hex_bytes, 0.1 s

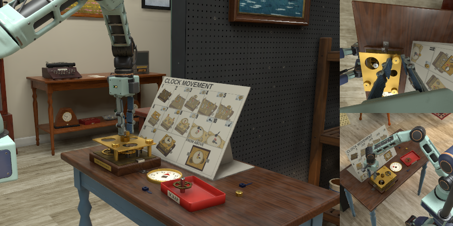R -152 295 1228, 1 100 1, 53 -2 85, 33. Base. Camera 395, 0 19 98, 100 -1 0

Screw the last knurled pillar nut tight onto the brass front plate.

8058018027FA7F4643DC1800800800
